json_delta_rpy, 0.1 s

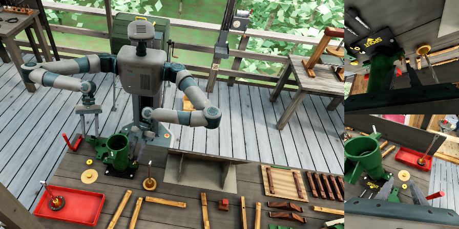R 589 -159 205, 65 17 -74, 26 -97 0, 55. L 631 93 120, 70 -16 -69, 25 97 3, 34. Base. Camera 1307 310 1206, -69 -4 -72, -14 99 8

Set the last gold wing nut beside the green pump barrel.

{"left": {"position": {"x": 0.2, "y": -0.3, "z": 0.1}}}
